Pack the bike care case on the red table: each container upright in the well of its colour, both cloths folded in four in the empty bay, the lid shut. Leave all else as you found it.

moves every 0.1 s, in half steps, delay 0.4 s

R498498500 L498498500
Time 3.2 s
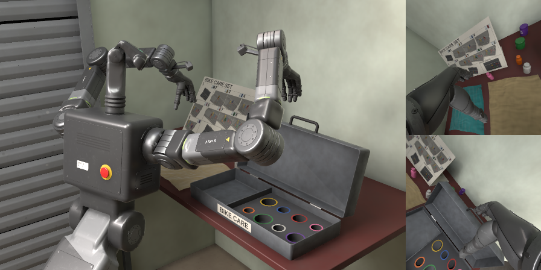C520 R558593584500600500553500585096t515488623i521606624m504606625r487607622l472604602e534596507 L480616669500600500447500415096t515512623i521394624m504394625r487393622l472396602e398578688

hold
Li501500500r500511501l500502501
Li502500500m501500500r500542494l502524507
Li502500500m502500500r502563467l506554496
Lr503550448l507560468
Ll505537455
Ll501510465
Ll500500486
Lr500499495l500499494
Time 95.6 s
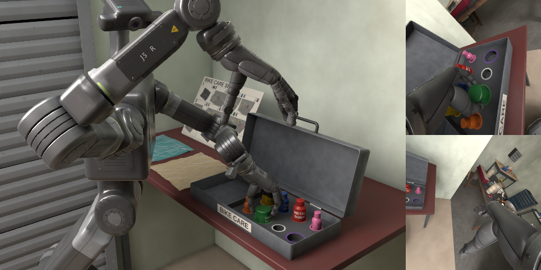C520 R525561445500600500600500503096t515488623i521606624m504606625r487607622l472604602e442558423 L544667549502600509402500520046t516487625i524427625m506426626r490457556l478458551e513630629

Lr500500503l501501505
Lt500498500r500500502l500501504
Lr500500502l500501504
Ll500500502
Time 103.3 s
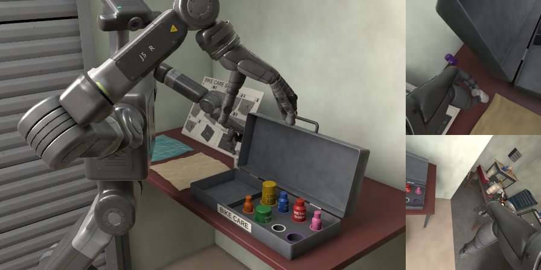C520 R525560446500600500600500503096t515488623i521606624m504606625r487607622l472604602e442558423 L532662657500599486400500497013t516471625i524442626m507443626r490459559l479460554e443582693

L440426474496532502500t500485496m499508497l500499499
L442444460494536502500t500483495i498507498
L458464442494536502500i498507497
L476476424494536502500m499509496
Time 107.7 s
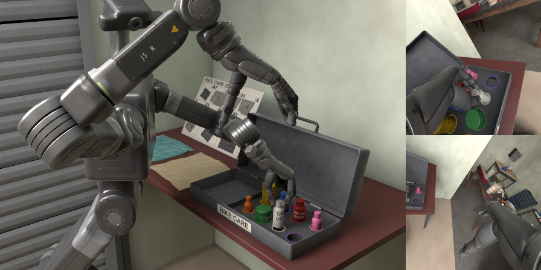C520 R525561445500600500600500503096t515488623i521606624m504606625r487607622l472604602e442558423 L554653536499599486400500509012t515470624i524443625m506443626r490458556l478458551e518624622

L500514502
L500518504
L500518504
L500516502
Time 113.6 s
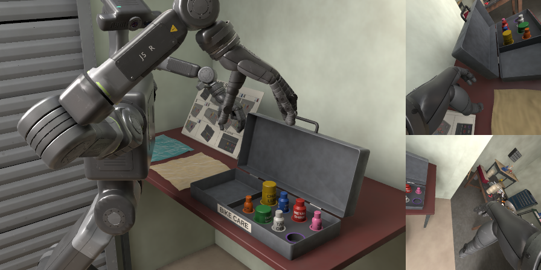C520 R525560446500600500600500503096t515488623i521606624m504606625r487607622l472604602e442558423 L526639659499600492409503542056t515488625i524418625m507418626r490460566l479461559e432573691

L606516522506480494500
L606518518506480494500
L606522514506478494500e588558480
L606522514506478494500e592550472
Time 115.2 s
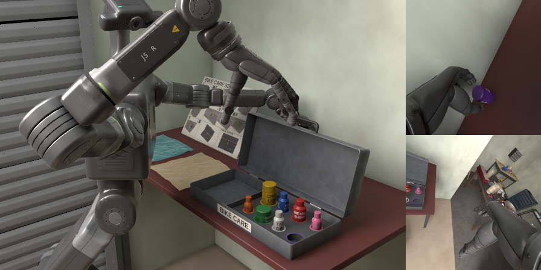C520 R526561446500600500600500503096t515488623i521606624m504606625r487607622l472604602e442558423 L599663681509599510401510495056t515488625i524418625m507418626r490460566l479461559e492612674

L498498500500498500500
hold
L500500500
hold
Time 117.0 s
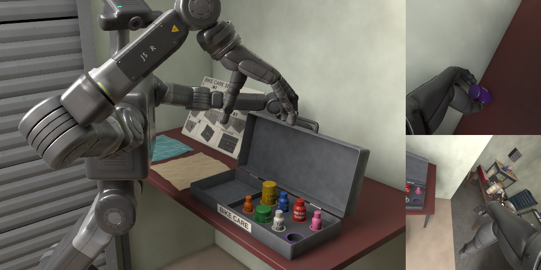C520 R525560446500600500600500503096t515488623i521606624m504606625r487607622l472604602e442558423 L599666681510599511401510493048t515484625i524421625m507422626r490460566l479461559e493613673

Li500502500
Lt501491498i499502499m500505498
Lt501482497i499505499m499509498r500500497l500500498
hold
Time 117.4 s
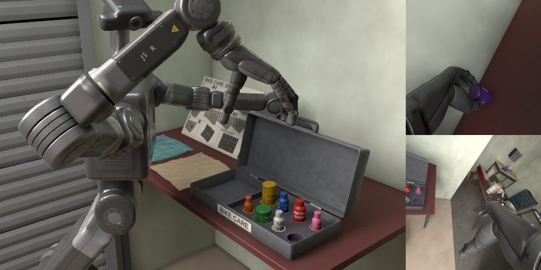C520 R525560446500600500600500503096t515488623i521606624m504606625r487607622l472604602e442558423 L599666681510599511401510493039t515481625i524427625m507426626r490460566l479461559e493613673

Lt501485497i499506499r500500497l501500497
Li499507499m500509498r500500497
Lr500500497l501499498
Lr500500497l500500498
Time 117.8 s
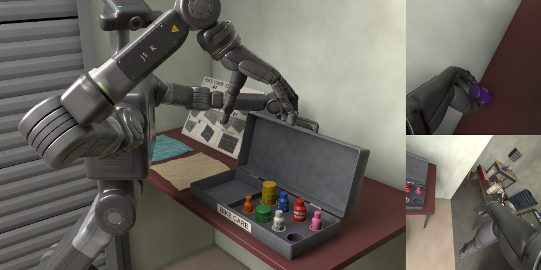C520 R526560446500600500600500503096t515488623i521606624m504606625r487607622l472604602e442558423 L599666681510599511401510493038t515480624i524428625m507427625r490460566l479461559e493613673

hold
Lr500499497l500500498
L498488500
L494466498502502500500
L480440496502506500500t500486498r499499499l500499498
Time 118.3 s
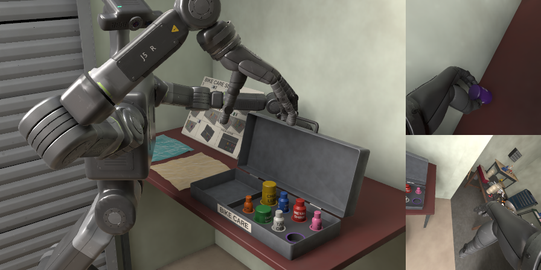C520 R525560446500600500600500503096t515488623i521606624m504606625r487607622l472604602e442558423 L599666681510599511401510493036t515479624i523428625m506427625r491460560l479460555e493613673

L454424494500512500500
L428428492498518500500t500483496i499507498m500509497r499499499e434462554
L408444490496520502500t500481495i499508498m500510497r500499499l500499499e416458556
L398460488494522504500t501479495m500511497
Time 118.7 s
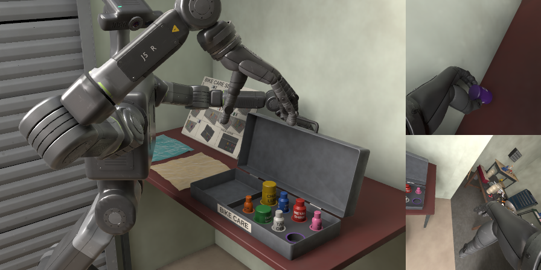C520 R526560446500600500600500503096t515488623i521606624m504606625r487607622l472604602e442558423 L598662680510599511401510495036t515479624i523428625m506427625r491459558l479460553e492612674

L396466486494522504500r500498499
L394470484494522504500
L394472480494522504500
L394474480492522504500
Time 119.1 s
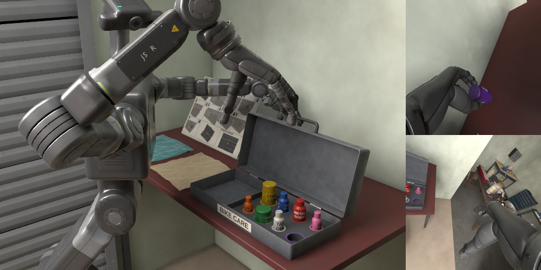C520 R525560446500600500600500503096t515488623i521606624m504606625r487607622l472604602e442558423 L582649678510599509401510507036t515479624i523429625m506428625r490458556l478459551e478605684

L394476478492520506500
L396480474492520506500
L398482468492520506500
L404486460490520508500e430444490
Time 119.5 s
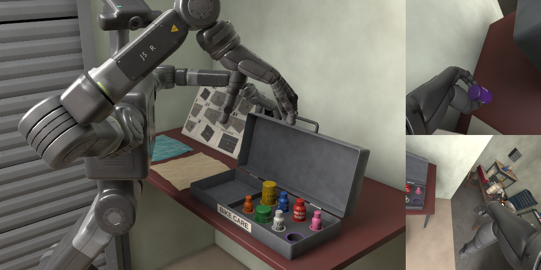C520 R525560446500600500600500503096t515488623i521606624m504606625r487607622l472604602e442558423 L560643674510599504403508522036t515479624i523429625m506428625r490457556l478458551e458594692

L412490446490518510500e442460488
L424492430488518510500
L438494418486518512500
L450496408486518514500
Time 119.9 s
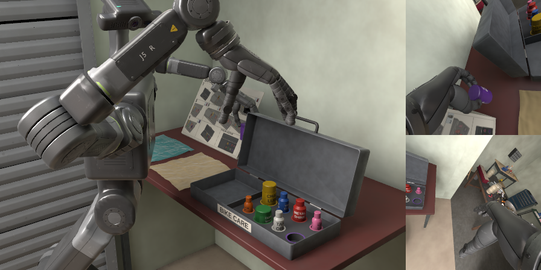C520 R525560446500600500600500503096t515488623i521606624m504606625r487607622l472604602e442558423 L537638668506600498407506536036t515479624i523429625m506428625r490457556l478458551e440578692

L462496402488516514500
L474496396490514512500
L488498394492510510500
L506496394
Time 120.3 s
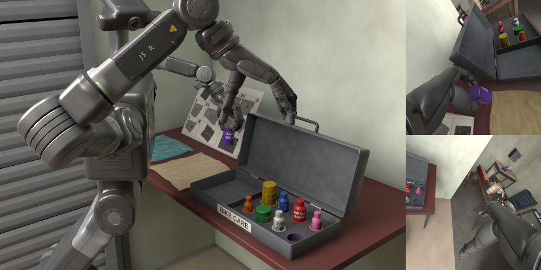C520 R525560446500600500600500503096t515488623i521606624m504606625r487607622l472604602e442558423 L521637652498599489412503547036t515479624i523429625m506428625r490457556l478458551e430572690

L524496394498498502500
L538496396500492498500
L546496400502488496500
L550494402504488496500e636600466
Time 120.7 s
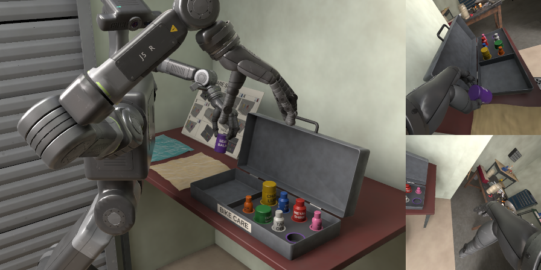C520 R525560446500600500600500503096t515488623i521606624m504606625r487607622l472604602e442558423 L516637630489598484416499555036t515479624i523429625m506428625r490457556l478458551e436575691

L552494402506486494500
L552496400506484494500
L552496402506484494500
L550496402506484496500
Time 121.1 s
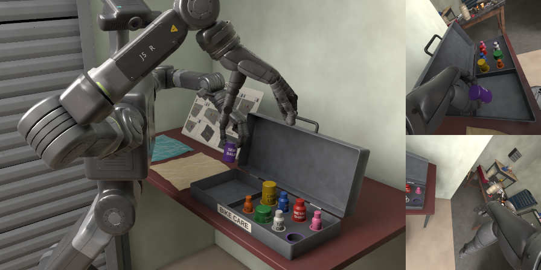C520 R525560446500600500600500503096t515488623i521606624m504606625r487607622l472604602e442558423 L524636608491598485414500550036t515479624i523429625m506428625r490457556l478458551e458595692

L546498398506482496500
L544500400506480494500
L542500398508478492500
L542502400508478494500
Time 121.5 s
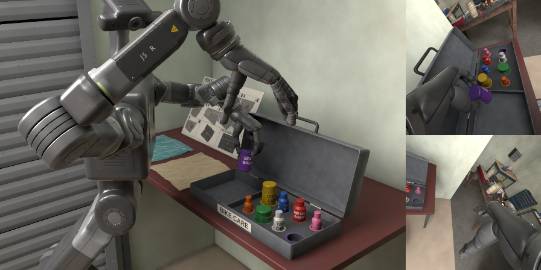C520 R525560446500600500600500503096t515488623i521606624m504606625r487607622l472604602e442558423 L536635587496599489409501540036t515479624i523429625m506428625r490457556l478458551e488611677

L542502400508476494500e566490372
L542504400510472492500e556480368
L540504400510470492500e548456370
L540508398510468494500e540436370
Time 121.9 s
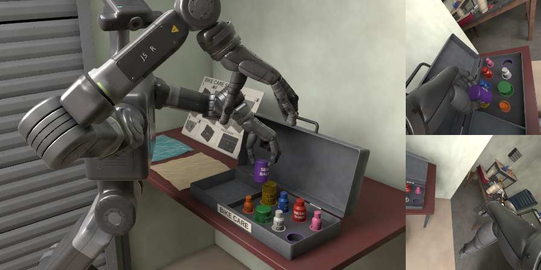C520 R525561445500600500600500503096t515488623i521606624m504606625r487607622l472604602e442558423 L545636565501600494403503526036t515479624i523429625m506428625r490457556l478458551e510616652

L538510404510464494500e526440366
L532522410510464496500t500480495m500512496e510450366
L526536422508464496500e496456374
L520550442506470496500e484484398
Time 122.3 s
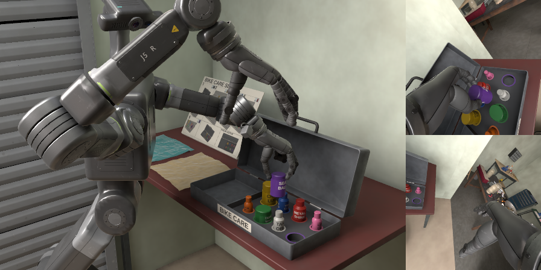C520 R526561445500600500600500503096t515488623i521606624m504606625r487607622l472604602e442558423 L555637544506600502400506506036t515479624i523429625m506428625r490457556l478458551e523612625

L512564466504480498500e480516432
L506564486500490500500
L502550496
L500528502
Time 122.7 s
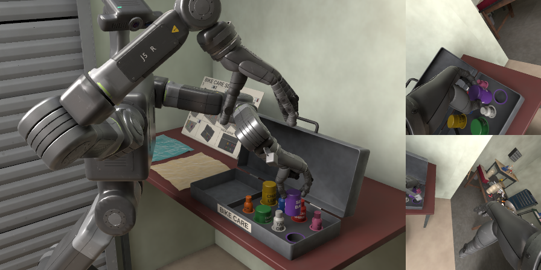C520 R526561445500600500600500503096t515488623i521606624m504606625r487607622l472604602e442557423 L562643526508599512403510480036t514479624i523429625m506428625r490457556l478458551e526600597

L498512502
L498506502
hold
hold
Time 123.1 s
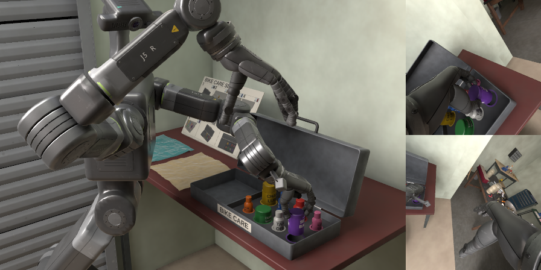C520 R526561446500600500600500503096t515488623i521606624m504606625r487607622l472604602e442557423 L563655522507599513404510473036t514479624i523429625m506428625r490457556l478458551e523605588

hold
hold
hold
L500496504
hold
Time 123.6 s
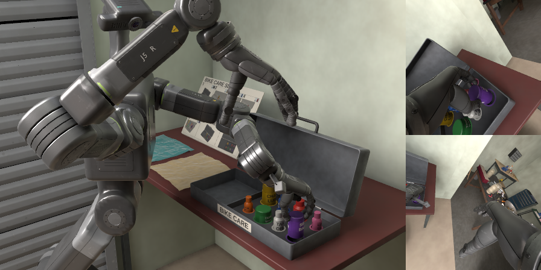C520 R525561445500600500600500503096t515488623i521606624m504606625r487607622l472604602e442557423 L563657522507599513404510473036t514479624i523429625m506428625r490457556l478458551e522606588

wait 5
Lt502480495m499512495
hold
L500502502
L502512500500500504500
L502516500
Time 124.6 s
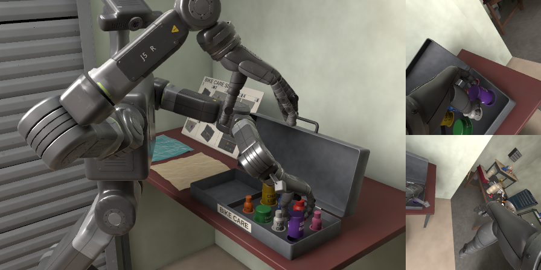C520 R526561445500600500600500503096t515488623i521606624m504606625r487607622l472604602e442557423 L563656522507599513404510473036t514479624i523429625m506428625r490457556l478458551e523606588

L500514502
L500512502500500500500
L500516502
L500520504
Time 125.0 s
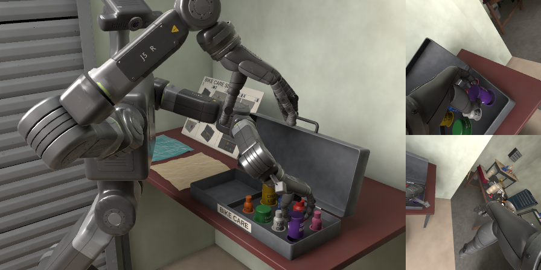C520 R525561446500600500600500503096t515488623i521606624m504606625r487607622l472604602e442557423 L563658522506599513404509473036t515479624i523429625m506428624r490457556l478458551e522606588

L500520504
L500514504
L500510502
L500506502
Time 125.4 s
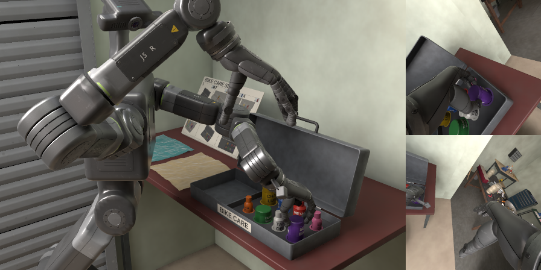C520 R525561445500600500600500503096t515488623i521606624m504606625r487607622l472604602e442557423 L563661522505599513404508474036t515480624i523429625m506429624r490457556l478458551e522608587

Lt500479496i500507499m500511497
hold
hold
hold
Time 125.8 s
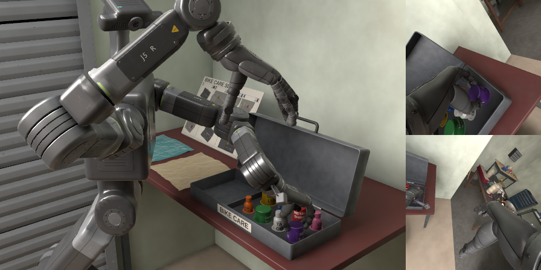C520 R526561445500600500600500503096t515488623i521606624m504606625r487607622l472604602e442557423 L563665522505599513404508473036t515480624i523429625m506429624r490457556l478458551e521610587

Lt500489498i499504499m500507498
Lt500499500i500501500m500501500
Lt500501500i500499500m500499500
Lt500501500i500498500m500498500
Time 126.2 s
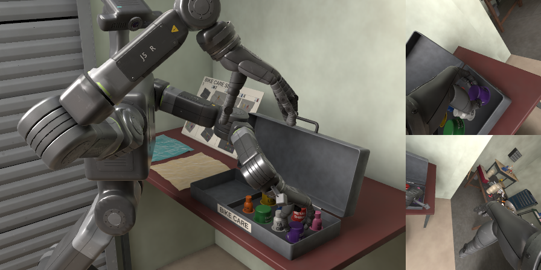C520 R525561445500600500600500503096t515488623i521606624m504606625r487607622l472604602e442557423 L563665522505599513404508473036t515480625i524429625m506428625r490457556l478458551e521610587

Lt500502500i500498500m500498500
Lt500502500i500497500m500498500
Lt500507500i500493500m500493500r500501502l500501501
Li500493500r500502506l500502505
Lr500501504l500501504
Lt501501499r500502506l501502504
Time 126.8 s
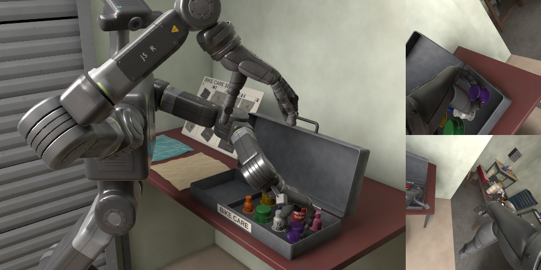C520 R525561445500600500600500503096t515488623i521606624m504606625r487607622l472604602e442557423 L563665522505599513404508473041t514482625i524427625m506425625r490457556l478458551e521610587

Lm501500500r500501505l501501504
Lr500502503l501500504
Lr500500502
hold
